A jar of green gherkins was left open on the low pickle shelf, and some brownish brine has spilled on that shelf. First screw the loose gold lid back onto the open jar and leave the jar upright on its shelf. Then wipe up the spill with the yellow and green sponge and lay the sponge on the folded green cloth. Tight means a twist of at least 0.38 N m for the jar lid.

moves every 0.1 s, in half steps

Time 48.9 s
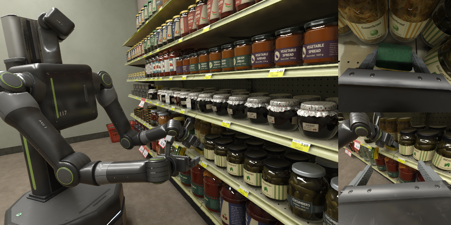C510 R508580446543521588590500457110e413569414 L539598513571565527536500407077e438582531

L498498499500500500495
L500498500500500500495
L500498500500500500495
L497500501500500500495
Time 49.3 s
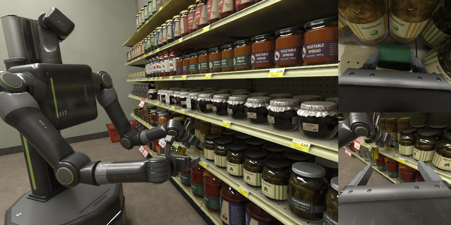C510 R508580446543521588590500457110e413569414 L539598513570566527536500407068e438582531

hold
L500500500500500500495
L500498500
L500498500500500500495
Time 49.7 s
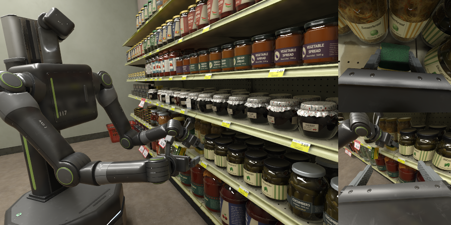C510 R508580446543521588590500457110e413569414 L539598513571565527536500407062e438582531

hold
L498500499500500500495
hold
L497500501500500500495
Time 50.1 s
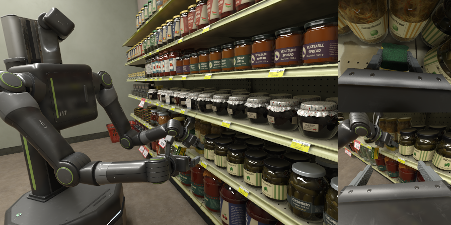C510 R508580446543521588590500457110e413569414 L539598513571565527536500407055e438582531

hold
L500502500500500500495
L500502500
L499502502500500500495
